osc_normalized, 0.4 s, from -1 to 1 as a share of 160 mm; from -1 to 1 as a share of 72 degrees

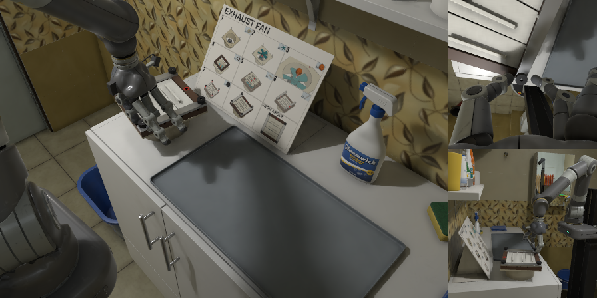R 477 226 123, 0 -7 -100, 2 -100 7, 35, tips 0 -30 176, 30 125 157, 0 28 178, -30 125 157. Camera 26 -463 809, 53 47 -71, 65 -76 -2

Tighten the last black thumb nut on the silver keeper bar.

[-0.110, 0.013, 0.349, 0.044, -0.046, -0.001, 0.53, 0.000, 0.000, 0.000, 0.000, 0.000, 0.000, 0.000, 0.000, 0.000, 0.000, 0.000, 0.000]
